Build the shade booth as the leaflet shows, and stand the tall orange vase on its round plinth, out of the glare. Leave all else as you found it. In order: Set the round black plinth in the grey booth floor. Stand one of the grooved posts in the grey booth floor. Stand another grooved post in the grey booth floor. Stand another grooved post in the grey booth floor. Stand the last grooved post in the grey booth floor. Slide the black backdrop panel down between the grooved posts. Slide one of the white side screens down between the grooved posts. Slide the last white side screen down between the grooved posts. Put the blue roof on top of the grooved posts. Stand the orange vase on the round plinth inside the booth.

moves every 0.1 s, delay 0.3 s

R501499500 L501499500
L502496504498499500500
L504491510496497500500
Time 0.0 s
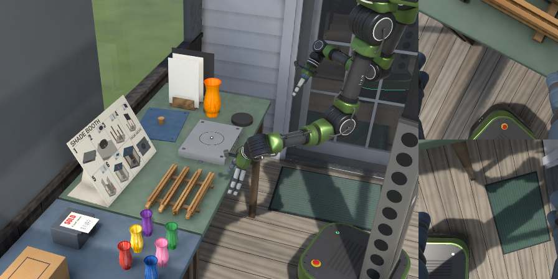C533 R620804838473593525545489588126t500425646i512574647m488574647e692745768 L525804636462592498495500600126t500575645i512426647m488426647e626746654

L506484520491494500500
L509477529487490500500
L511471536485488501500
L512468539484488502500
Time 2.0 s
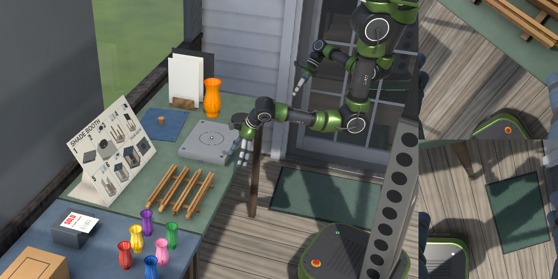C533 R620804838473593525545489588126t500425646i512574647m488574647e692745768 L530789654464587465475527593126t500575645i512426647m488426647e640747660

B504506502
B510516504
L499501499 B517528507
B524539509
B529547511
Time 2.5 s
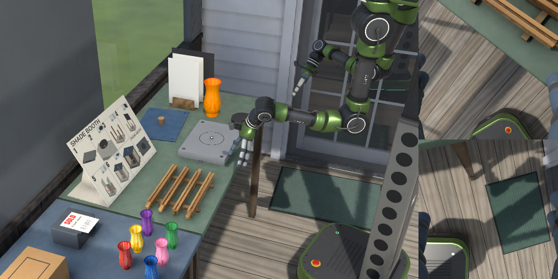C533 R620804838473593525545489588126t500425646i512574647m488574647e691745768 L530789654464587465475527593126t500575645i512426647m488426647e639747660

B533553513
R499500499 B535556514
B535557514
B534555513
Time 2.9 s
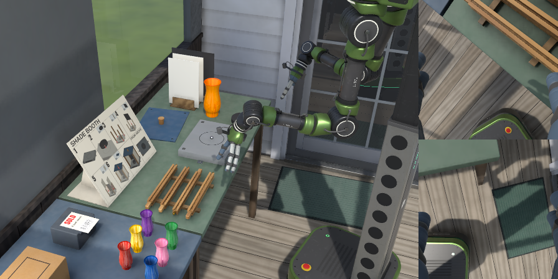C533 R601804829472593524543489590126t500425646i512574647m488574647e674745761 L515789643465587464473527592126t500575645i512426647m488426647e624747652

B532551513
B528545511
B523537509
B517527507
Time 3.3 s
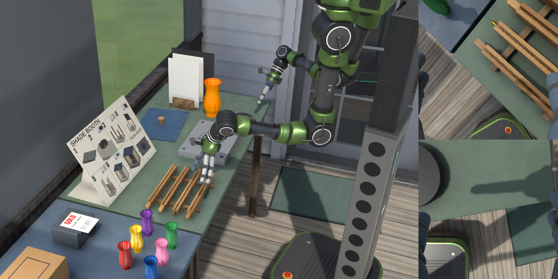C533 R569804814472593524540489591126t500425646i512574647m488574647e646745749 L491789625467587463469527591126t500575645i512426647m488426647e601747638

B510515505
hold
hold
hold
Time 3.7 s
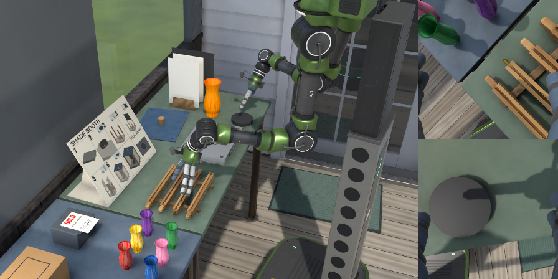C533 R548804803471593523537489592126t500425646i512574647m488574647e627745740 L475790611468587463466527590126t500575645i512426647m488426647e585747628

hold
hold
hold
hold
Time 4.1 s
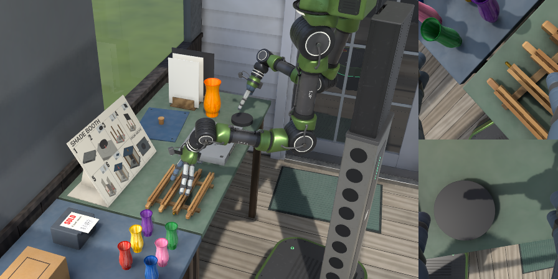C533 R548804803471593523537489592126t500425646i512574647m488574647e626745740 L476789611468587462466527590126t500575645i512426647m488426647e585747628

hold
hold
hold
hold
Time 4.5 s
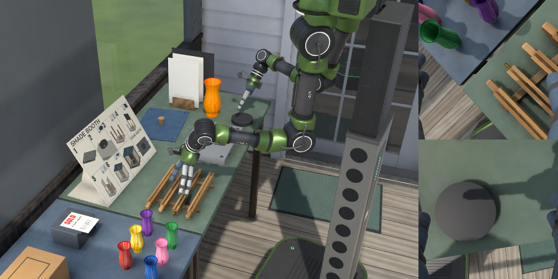C533 R547804802471593523537489592126t500425646i512574647m488574647e625745740 L475789611468587462466527590126t500575645i512426647m488426647e584747628

hold
hold
R501506493498504501500
R503513486496508501500
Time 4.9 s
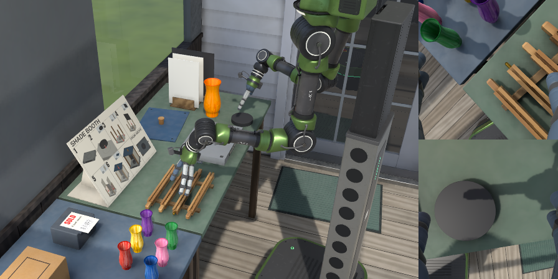C533 R547804802471593523537489592126t500425646i512574647m488574647e625745740 L475789611468587462466527590126t500575645i512426647m488426647e584747628

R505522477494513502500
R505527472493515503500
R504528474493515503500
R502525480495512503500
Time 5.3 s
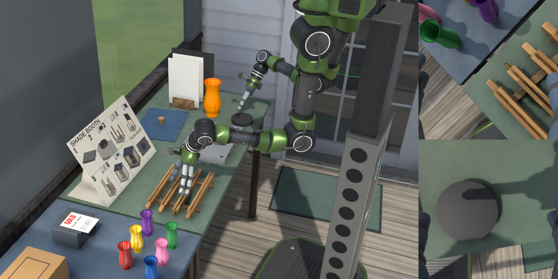C533 R547805801471593522540491591126t500425646i512574647m488574647e626745739 L475789611468587462466527590126t500575645i512426647m488426647e584747628

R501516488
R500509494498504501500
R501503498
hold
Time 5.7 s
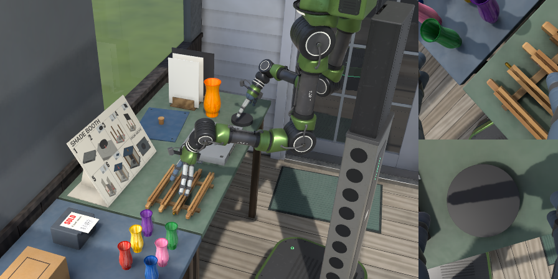C533 R548814793472594520553498585126t500425646i512574647m488574647e630746734 L475789611468587462466527590126t500575645i512426647m488426647e584747628

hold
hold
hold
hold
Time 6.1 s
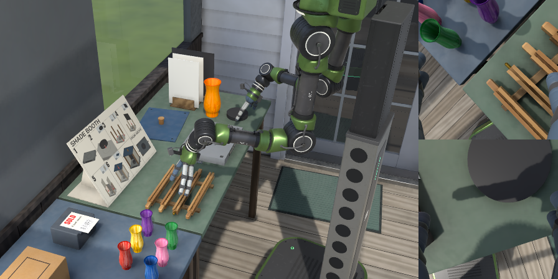C533 R548816792472594519556500583126t500425646i512574647m488574647e630746733 L475789611468587462466527590126t500575645i512426647m488426647e584747628

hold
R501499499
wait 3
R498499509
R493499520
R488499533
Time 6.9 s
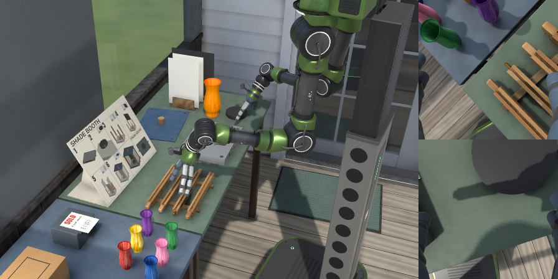C533 R548816792472594519556500583126t500425646i512574647m488574647e631746733 L475789611468587462466527590126t500575645i512426647m488426647e584747628

R485499540
R486499538
R488499532
R493498520
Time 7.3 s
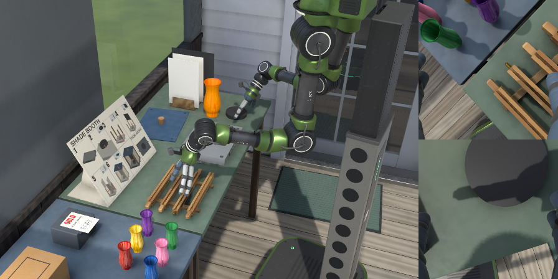C533 R546816798472594519556500583126t500425646i512574647m488574647e628746736 L475789611468587462466527590126t500575645i512426647m488426647e584747628

R497498510
hold
hold
hold
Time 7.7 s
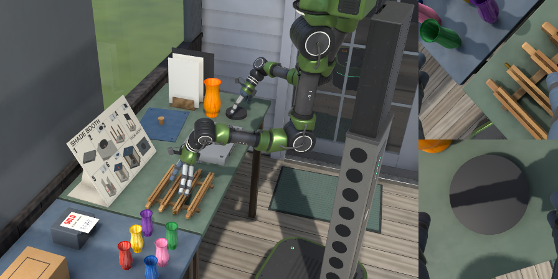C533 R542816808472594519556500583126t500425646i512574647m488574647e621743746 L475789611468587462466527590126t500575645i512426647m488426647e584747628

hold
R498508501t500505500i500495500m500495500
R495517502
R493524504i500496500m500496500
R493526504t500504500i500496500m500496500
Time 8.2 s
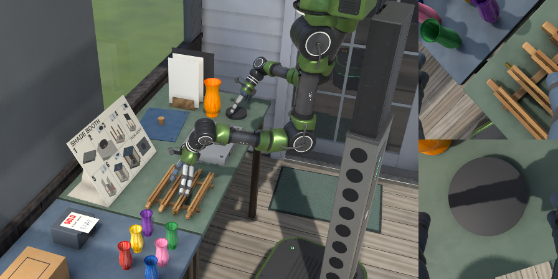C533 R542816808472594519556500583126t500425646i512574647m488574647e620742747 L475789611468587462466527590126t500575645i512426647m488426647e584747628

R494522504t500504500i500496500m500496500
R496517503t500504500i500496500m500496500
Rt500504500i500496500m500496500
R499504500t500504500i500496500m500496500
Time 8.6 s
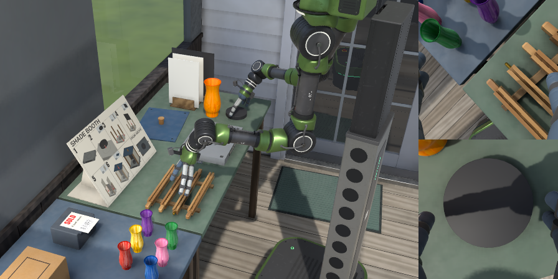C533 R540822809472594519556500583120t500431646i512568647m488568647e617741750 L475789611468587462466527590126t500575645i512426647m488426647e584747628

Rt500504500m500496500
Rt500499500i500497500m500495500
Ri500496500m500495500
R501500500i500501500m500495500
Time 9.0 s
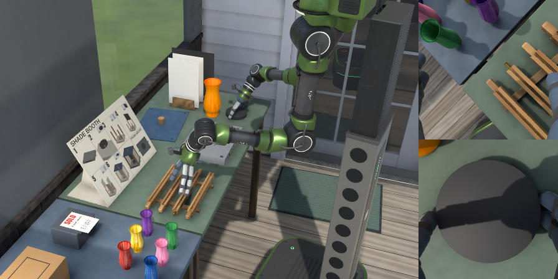C533 R539826810472594519556500583110t500436646i512562647m488564647e615740752 L475789611468587462466527590126t500575645i512426647m488426647e584747628

Rm500494501
Rm500494501
Rm500493501
hold
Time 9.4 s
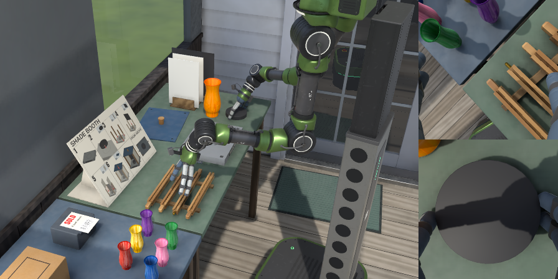C533 R539826810472594519556500583109t500435646i512561647m488561646e615739752 L475789611468587462466527590126t500575645i512426647m488426647e584747628

Ri500501500
R501499499t500504501i500498500m500496501 Lt500496500i500504500m500504500
R500490499t500516502i500488501m500487501 Lt500488500i500512500m500512500
R500480496500499501500t500528502i500479502m500478501 Lt500488500i500512500m500512500
R496470486500498501500t500530501i500479501m500474500 Lt500489500i500511500m500511500
R493467472500496500500t500530500i500477501m500472500 Lt500489500i500511500m500511500
R489471455500494500500 Lt500489500i500511500m500511500
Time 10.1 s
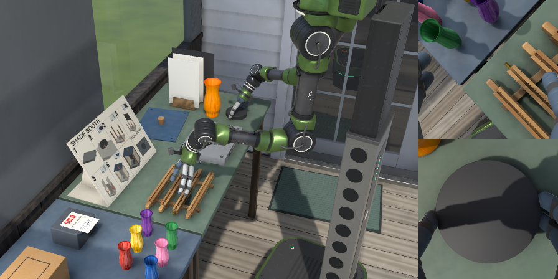C533 R539826810472594519556500583105t500437646i512560647m488558646e615740752 L475789611468587462466527590122t500570646i512431647m488431647e584747628

R484476443500493500500 Lt500489500i500511500m500511500
R480483435499492500500 Lt500489500i500511500m500511500
R477488431499492500500 Lt500489500i500511500m500511500
R472492432499492500500 Lt500489500i500511500m500511500
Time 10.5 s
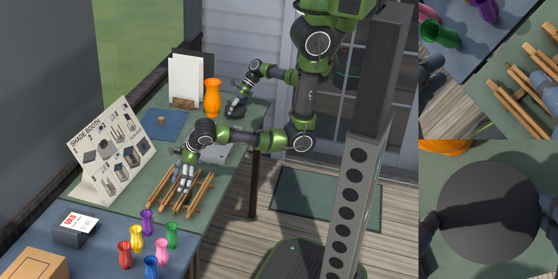C533 R536816801471594518553500585102t500440646i512559647m488558646e618742746 L475789611468587462466527590089t500554646i512448647m488448647e584747628

R467495434500493501500 Lt500489500i500512500m500512500
R463493436500493501500 Lt500499500i500501500m500501500
R462491437500494501500 Lt500492498i500506499m500506499
R462488436500494501500 Lt500496500i500504500m500504500
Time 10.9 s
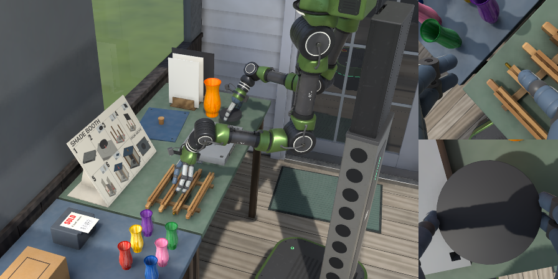C533 R529812780470594515545500589102t500440646i512559647m488558646e622745737 L475789611468587462466527590063t500541646i512460647m488460647e584747628

R464487436500494500500 Lt500495500i500505500m500505500
R468491438499494500500 Lt500494499i500505499m500505499
R472496442499494501500 Lt500484496i500512498m500512498
R480505455499495501500 Lt500495499i500504499m500504499
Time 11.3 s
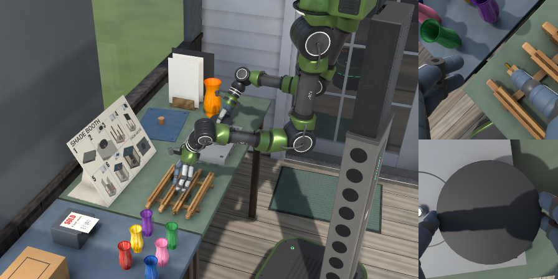C533 R517810761469594514539499592102t500440646i512559647m488558646e619745733 L475789611468587462466527590050t500534645i512466647m488466647e584747628

R487511469 Lt500504501i500498501m500498501
R494511484
hold
R500502498
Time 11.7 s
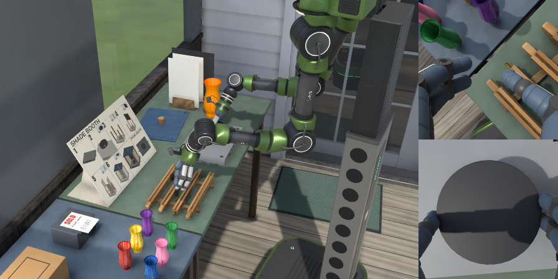C533 R508809744468594512534500594102t500440646i512559647m488558646e615744731 L475789611468587462466527590033t500524644i512474645m488474645e584747628

hold
hold
hold
R501504500500500501500
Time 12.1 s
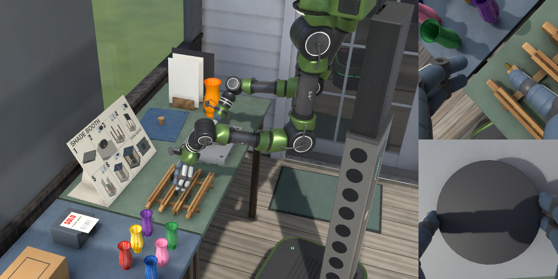C533 R507812741468594511533500594102t500440646i512559647m488558646e613743730 L475789611468587462466527590045t500531645i512470647m488470647e584747628

R501509499501500502500
R502513499
R502514499
R501512500
R501511500
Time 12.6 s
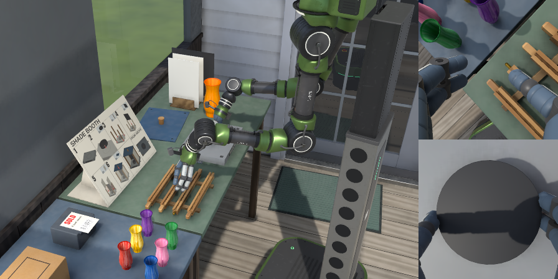C533 R507813741467594511533500594102t500440646i512559647m488558646e613743730 L475789611468587462466527590045t500531645i512470647m488470647e584747628

hold
hold
hold
hold
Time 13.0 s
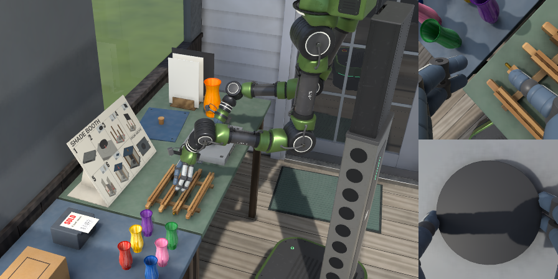C533 R507817741466593512533500594101t500440646i512559647m488558646e613743730 L475789611468587462466527590045t500531645i512470647m488470647e584747628

Rt500522501i500482501m500479501 L501501501502497499500
Rt500507501i500494501m500493501 L500504503505494497500
R501499500t500499500i500501500m500501500 L500507505509490495500
R502497500t500498500i500502500m500502500 L499510506512487493500
R505488499t500498500i500503500m500503500 L499511507514484492500
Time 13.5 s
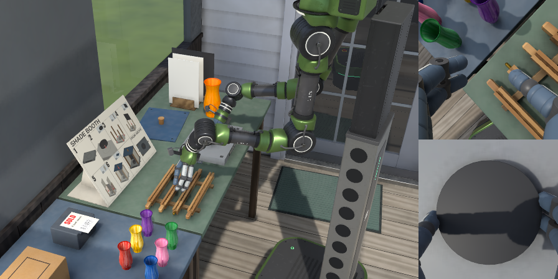C533 R507818741466593512533499594101t500440646i512559647m488558646e613743730 L475789611468587462466527590045t500531645i512470647m488470647e584747628

R510477500500500502500t500497500i500504500m500504500 L499513507514483492500
R517467508501502504500t500488500i500510500m500514500 L499514508515483491500
R523462520503504507500t500490500i500510500m500510501 L499516508515482491500
R528462536504506509500t500493500i500508500m500509500 L499517508515482491500
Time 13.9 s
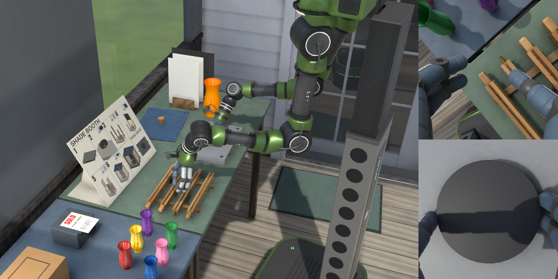C533 R507817740466593512533500594107t500436645i512561647m488561646e613743730 L475792612478592469456519588045t500531645i512469647m488469647e580747627

R530464549505507511500m500502500 L499518508515482491500
R531466558506508512500 L499518508515482491500
R531466561507508513500 L499517508515483491500
R532465560508509513500 L499515507515482491500
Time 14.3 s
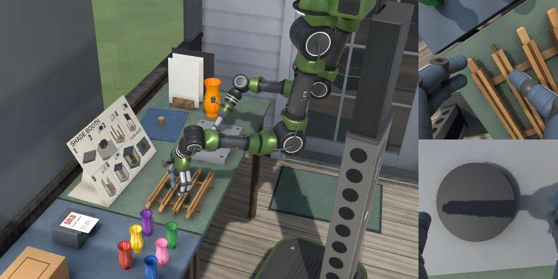C533 R512807745461591515536500593126t500426645i512572647m488573647e623746729 L474798615492598481441511580045t500531645i512469647m488469647e574747626

R533463558508509512500 L499512506515482491500
R534461556508509512500 L499509505515482491500
R534459554508509512500 L500507505515482491500
R534458554507509512500 L500507505515482491500
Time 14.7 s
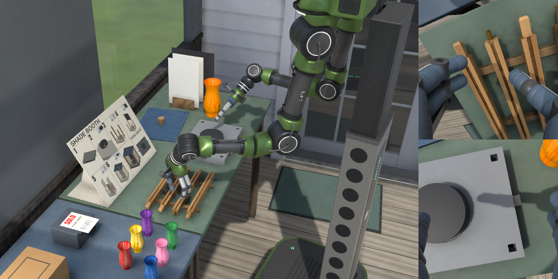C533 R521796764451584524544500590126t500425646i512574647m488574647e633747726 L474803618504600497428505569045t500531645i512469647m488469647e569746624

R534459554507510512500 L500508505514482491500
R533461554507510512500 L500511504514483492500
R532464552507509512500 L500514503513484492500
R527471544507507510500 L501518502511487493500
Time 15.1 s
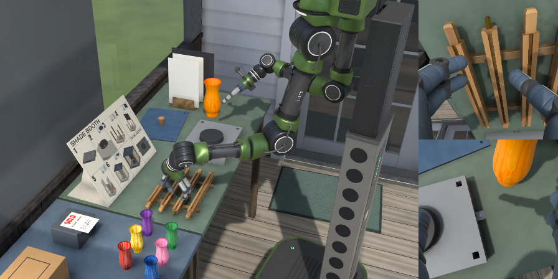C533 R530785779444576534551499586126t500425646i512574647m488574647e640747723 L474806620512598513417503556045t500531645i512469647m488469647e565745623

R521477534505506507500 L501519501508490495500
R513486521504504504500 L501514501
L501508500502497499500
R503497504501501501500
